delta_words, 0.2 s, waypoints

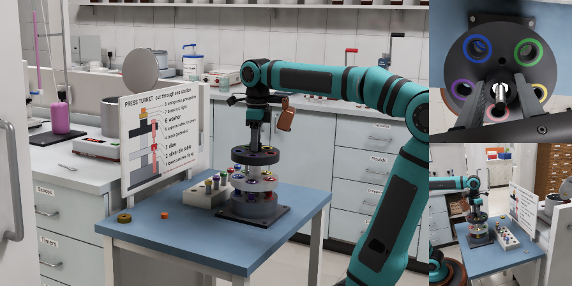R 130 418 1554, 0 100 1, 23 -1 97, 38. Camera 1442, 0 26 97, 100 -1 0

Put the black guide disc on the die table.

R down 6 tipaway 0 close 37
